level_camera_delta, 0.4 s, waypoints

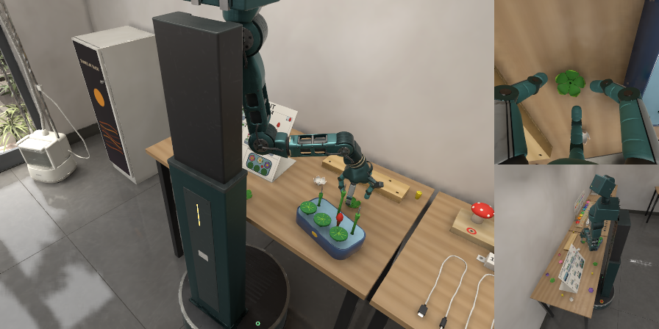R 389 802 866, 0 100 -1, -100 0 -5, 67, tips 0 -60 152, 29 17 153, -28 16 153. Base. Camera 845, 1 61 80, 100 -1 0

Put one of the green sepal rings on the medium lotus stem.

R498525500501502500501t500500500i500500500m501499500 B500500500
